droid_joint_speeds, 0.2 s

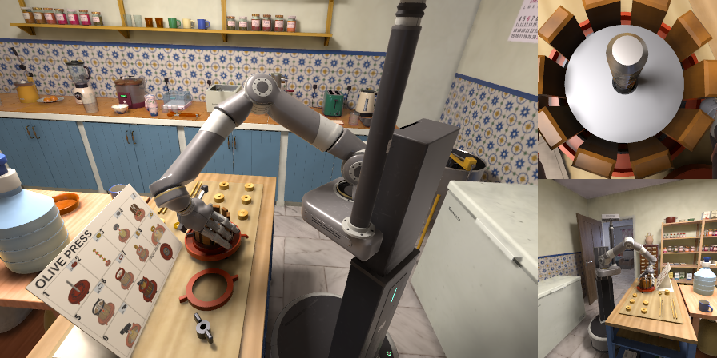R joints -33 56 46 94 -87 99 -133, 365 405 109, 20 -48 -86, -92 -40 1, 148, tips 0 -89 176, 30 100 174, 0 82 178, -30 99 174. Torso joints 809. Base. Camera -356 738 758, 66 -56 -49, -63 -77 3

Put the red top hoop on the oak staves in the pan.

[-0.12, 0.02, 0.08, -0.19, 0.12, 0.04, 0.04, 0.00, 0.000, -0.015, 0.000, 0.000, 0.045, -0.031, 0.000, 0.022, 0.000, 0.000, 0.046, -0.029, -0.001, 0.000, 0.000, 0.00]
